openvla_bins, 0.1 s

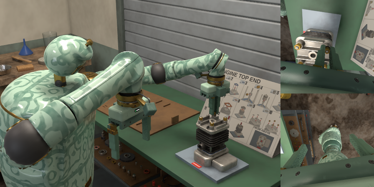R -23 134 963, 3 93 38, -65 30 -70, 110. L 294 70 1460, 2 93 38, 87 -20 44, 12. Base. Camera 833, -3 -93 -38

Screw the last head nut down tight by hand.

128 128 128 128 128 128 255 128 128 128 128 124 126 0 128 128 128
